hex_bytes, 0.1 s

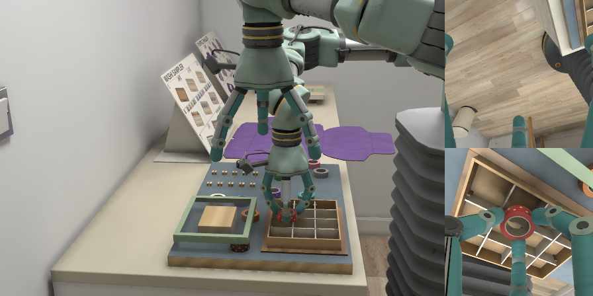R 117 500 1062, 1 100 1, 15 -1 99, 34, tips 0 -26 146, 21 12 146, -22 12 146. L 55 269 814, 0 100 0, 4 0 100, 142, tips 0 82 147, 71 -41 147, -71 -41 147. Base. Camera 578, -1 32 95, 100 4 0

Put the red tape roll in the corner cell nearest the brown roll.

81578A816800800800DD080080D7FC7ED7F97FA8137F37FA8007FA801800800800000800800800800800800800800800800800800
